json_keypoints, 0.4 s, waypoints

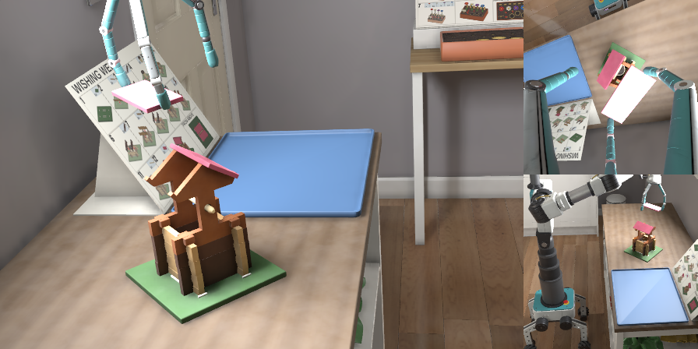R 655 -15 1125, -12 -13 -98, 72 67 -18, 140, tips 0 -76 200, 67 38 199, -67 38 200. Base. Camera 315 948 1383, 20 -90 -38, -98 -18 -10
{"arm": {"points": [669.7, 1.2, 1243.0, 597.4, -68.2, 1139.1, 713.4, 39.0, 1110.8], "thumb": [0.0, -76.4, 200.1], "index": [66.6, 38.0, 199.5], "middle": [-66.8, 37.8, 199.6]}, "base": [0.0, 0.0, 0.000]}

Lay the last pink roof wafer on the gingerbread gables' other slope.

{"arm": {"points": [662.6, 6.7, 1157.3, 596.8, -60.0, 1052.5, 699.6, 40.4, 1026.0], "thumb": [0.0, -76.6, 200.0], "index": [60.9, 36.6, 200.3], "middle": [-59.8, 36.9, 199.6]}, "base": [0.0, -0.5, 0.000]}
